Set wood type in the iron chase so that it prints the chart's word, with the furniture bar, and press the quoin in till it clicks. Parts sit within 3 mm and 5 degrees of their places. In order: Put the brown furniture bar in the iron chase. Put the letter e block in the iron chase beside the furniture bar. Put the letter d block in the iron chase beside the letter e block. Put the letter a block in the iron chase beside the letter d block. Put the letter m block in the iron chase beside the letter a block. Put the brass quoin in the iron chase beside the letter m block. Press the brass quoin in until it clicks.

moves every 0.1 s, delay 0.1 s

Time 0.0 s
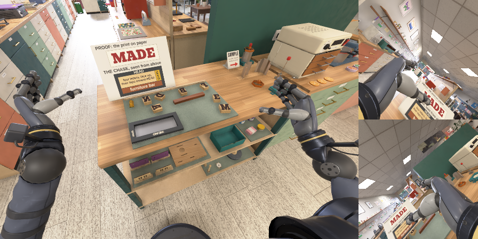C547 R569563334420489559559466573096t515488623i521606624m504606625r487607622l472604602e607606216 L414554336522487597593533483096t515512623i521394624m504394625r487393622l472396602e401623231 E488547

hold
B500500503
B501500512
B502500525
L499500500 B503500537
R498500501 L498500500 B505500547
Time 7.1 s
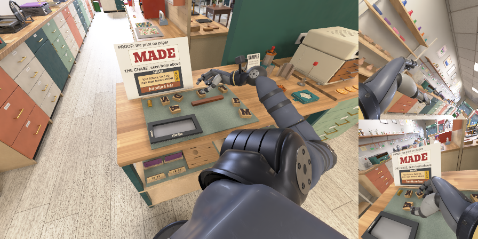C547 R529594392427567487474490596028t515516625i515573625m506544574r490540566l479539559e599591305 L367554262459487590584533543096t515512623i521394624m504394625r487393622l472396602e421623172 E451547

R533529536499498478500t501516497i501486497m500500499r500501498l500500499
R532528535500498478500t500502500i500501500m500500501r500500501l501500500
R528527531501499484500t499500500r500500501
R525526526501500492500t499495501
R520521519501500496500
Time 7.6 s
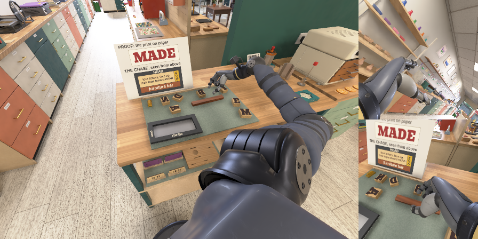C547 R546610409451586484469500595025t515519624i515575625m506544575r490540566l479539560e597581318 L367554262459487590584533543096t515512623i521394624m504394625r487393622l472396602e421623172 E451547

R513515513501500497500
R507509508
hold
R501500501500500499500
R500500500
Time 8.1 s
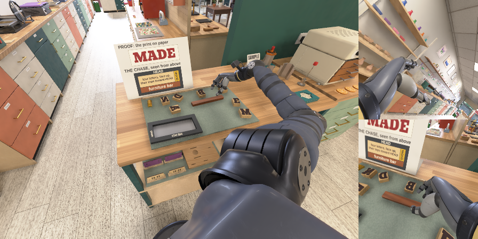C547 R550615414454587484468500595026t515519624i515575625m506544575r490540566l479539560e596581321 L367554262459487590584533543096t515512623i521394624m504394625r487393622l472396602e421623172 E451547

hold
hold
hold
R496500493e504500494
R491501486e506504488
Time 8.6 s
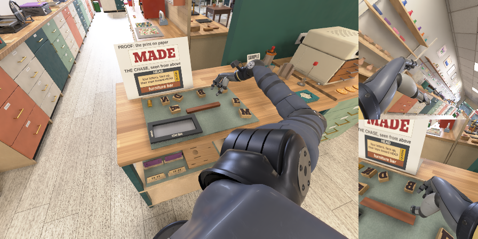C547 R550615412454587484468500595026t515519624i515575625m506544575r490540566l479539560e596580320 L367554262459487590584533543096t515512623i521394624m504394625r487393622l472396602e421623172 E451547

R485501478e508507483
R481502472e509507480
R481504472
R484505477
R488507484
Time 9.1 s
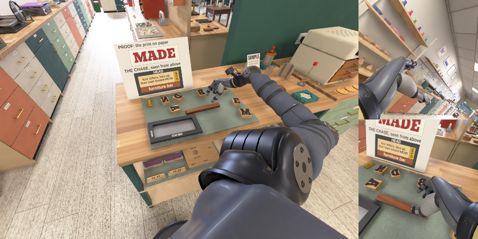C547 R541617400454588485469500595026t515519624i515575625m506544575r490540566l479539560e600584311 L367554262459487590584533543096t515512623i521394624m504394625r487393622l472396602e421623172 E451547

R493507490
R496505494
hold
hold
hold
R493508494
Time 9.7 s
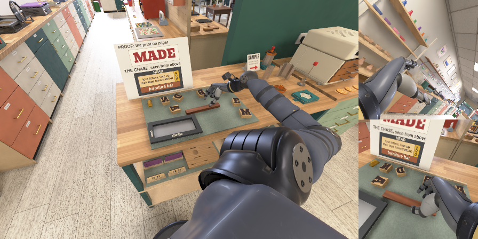C547 R538619396454587484469500595026t515519624i515575625m506544575r490540566l479539560e601586308 L367554262459487590584533543096t515512623i521394624m504394625r487393622l472396602e421623172 E451547

R487516489
R488517489
R492515493
R496513496
R498510499
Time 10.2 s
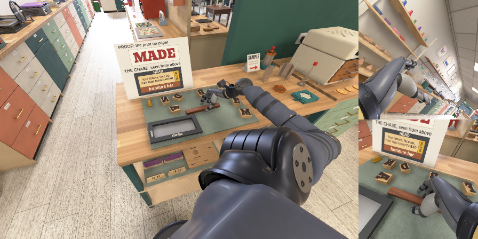C547 R534626392454588484468501595026t515519624i515575625m506544575r490540566l479539560e600589306 L367554262459487590584533543096t515512623i521394624m504394625r487393622l472396602e421623172 E451547

R500507500
R500506500
hold
hold
Rt499499500
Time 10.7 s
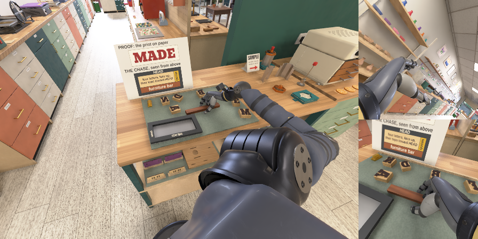C547 R533628393454587484468500595026t516519624i515575625m506544575r490540566l479539560e600589306 L367554262459487590584533543096t515512623i521394624m504394625r487393622l472396602e421623172 E451547

Ri499500500
Rt499504500i499497500
R500501499t499505500i499496500
R500498499t500509500i500491500e502497499
R500498500t500512500i501488500e502497500
Rt500511500i501493500e501498500
Rt500503499i500496499m500500499
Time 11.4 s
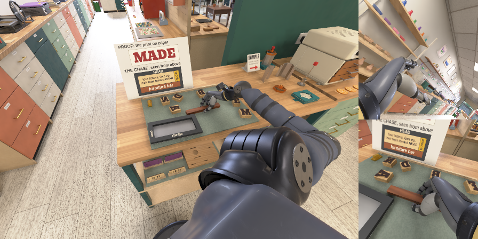C547 R533628392454587484468500595012t515528625i515566626m507544575r490540566l479539560e601588306 L367554262459487590584533543096t515512623i521394624m504394625r487393622l472396602e421623172 E451547

Rt501507497i501490497m500500497r500500498l500500498
Rt501513495i502483494r500500497l500500497
Rt502515495m500500497
Rt502516496m500500497r500500497l501500497
Rm500500497r500500497
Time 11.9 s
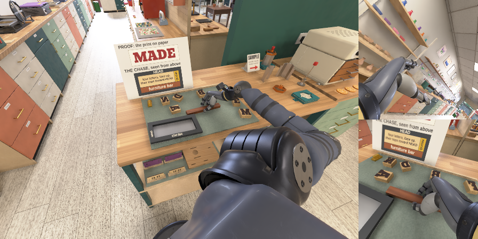C547 R533628392454587484468500595010t515529624i515564625m507544571r490540563l479539557e601588306 L367554262459487590584533543096t515512623i521394624m504394625r487393622l472396602e421623172 E451547

Rm500500497l501501498
Rm500500497r500500497l500500498
R500499500
R500495500m500500497r499500497l500500498
R500490500
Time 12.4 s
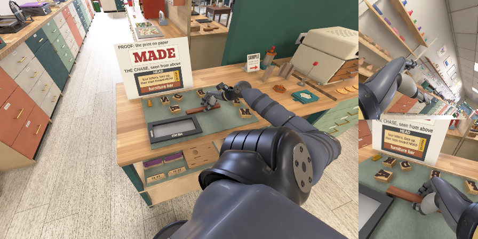C547 R533627392454587484469500595010t515529624i515564625m507544567r491540559l479539554e601588306 L367554262459487590584533543096t515512623i521394624m504394625r487393622l472396602e421623172 E451547

R500482500m500500497r500501498l500501498
R498475498
R485474487500501501500
R469477475500502501500m500501499r499502499l500501499
R459487466500503501500e503497496
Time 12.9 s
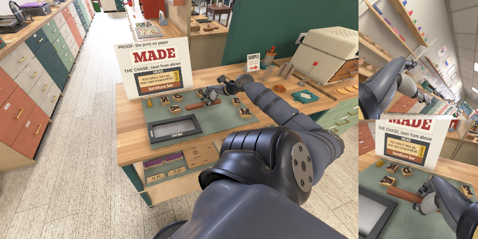C547 R529616388453587485470500595010t515529624i515564625m507544563r491541557l479540551e602586305 L367554262459487590584533543096t515512623i521394624m504394625r487393622l472396602e421623172 E451547

R453496462499503501500
R451500461499503502500
R452501462499503502500
R458505466499502502500
R466509472
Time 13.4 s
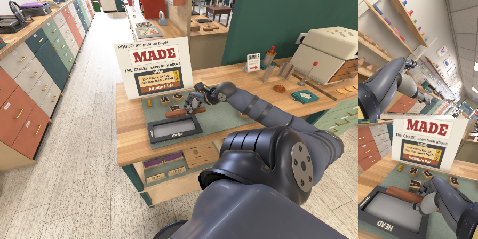C547 R503615368451586487475500597010t515529624i515564625m507545563r490542556l478541551e600588307 L367554262459487590584533543096t515512623i521394624m504394625r487393622l472396602e421623172 E451547

R476511481500501501500
R485511488e495505504
R493508494e498501502
R497503497
hold
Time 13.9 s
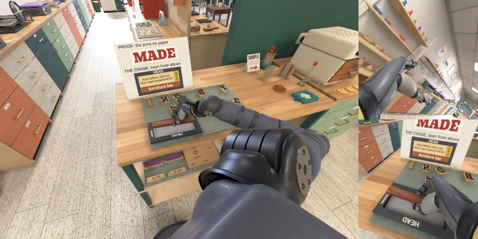C547 R494620361449585488476500597010t515529624i515564625m507545563r490542556l478541551e597591310 L367554262459487590584533543096t515512623i521394624m504394625r487393622l472396602e421623172 E451547

hold
hold
R501505500500499500500
R502510499500497500500
R501510499
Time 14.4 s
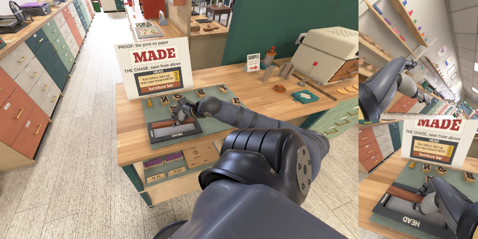C547 R494622360450585486474500597010t515529624i515564625m507545563r490542556l478541551e598591309 L367554262459487590584533543096t515512623i521394624m504394625r487393622l472396602e421623172 E451547

R500507500
R500504500501500498500
R500503500501500496500
R502501501501500497500
R503501501
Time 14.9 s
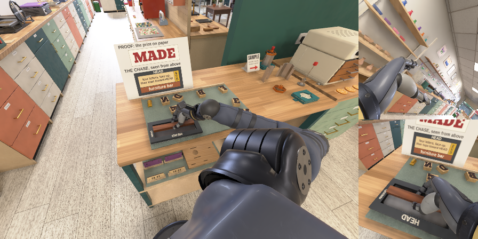C547 R494625360453587487473500596010t516529624i515564625m507545563r490542556l478541551e597591310 L367554262459487590584533543096t515512623i521394624m504394625r487393622l472396602e421623172 E451547

R502503500
R501504500t500515495r500501500l500501500
R500504500
R500504500
R501503500
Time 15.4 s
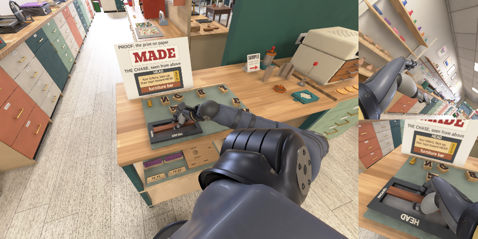C547 R494627360453587487473500596010t516529624i515564625m507545563r490543556l478542551e597591309 L367554262459487590584533543096t515512623i521394624m504394625r487393622l472396602e421623172 E451547

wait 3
Rt500512497i502488497
Rt500504499i501496499
Rt500499500i500501500
Rt500498500i500502500
R500500500t500497500i500503500
